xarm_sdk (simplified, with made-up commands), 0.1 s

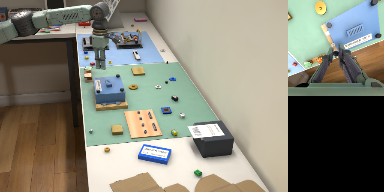R 881 5 914, 0 0 -100, -42 -91 0, 14. Base. Camera 771 -1515 1578, 18 86 -48, 98 -19 2
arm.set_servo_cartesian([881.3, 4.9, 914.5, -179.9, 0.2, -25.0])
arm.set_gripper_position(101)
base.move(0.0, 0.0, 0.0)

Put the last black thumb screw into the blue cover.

arm.set_servo_cartesian([880.6, 5.0, 914.3, -179.9, -1.5, -24.9])
arm.set_gripper_position(66)
base.move(0.2, -0.1, 0.0)
